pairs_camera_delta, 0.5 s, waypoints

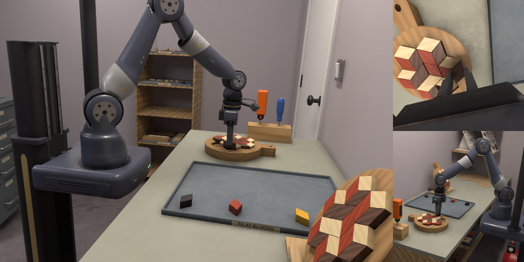R 124 35 1140, -4 96 27, -17 26 -95, 28. Base. Camera 404, 4 -96 -27

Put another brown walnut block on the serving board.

position x=+2 y=+9 z=+4 grip=+15 | base forward=+0 left=+0 turn_left=+0.0
